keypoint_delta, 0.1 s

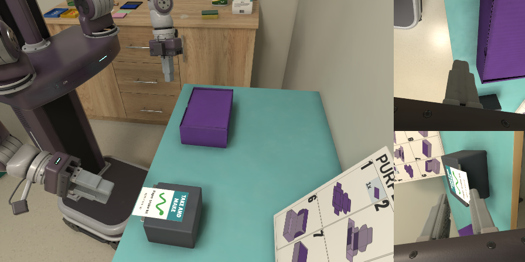R -222 477 350, 88 44 -15, -43 90 9, 30. L -110 445 781, 4 95 -31, 90 -17 -41, 0. Base. Camera 599, -3 66 75, 100 4 0

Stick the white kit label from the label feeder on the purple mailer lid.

R502553511508440498527456495 L500500499501501500501501500 B500500500
